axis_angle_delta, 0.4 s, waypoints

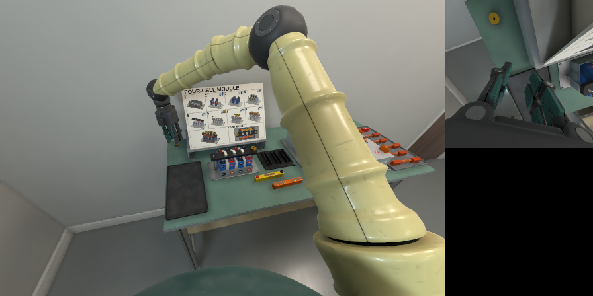R 798 117 150, -6 -9 -99, -52 -85 11, 36. Base. Camera 134 -13 627, 75 -12 -65, -16 -99 0

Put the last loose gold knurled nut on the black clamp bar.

position: 9.9 2.1 -3.1; rotation: -0.02 0.00 1.00 29.0
base: 0.0 0.0 0.0
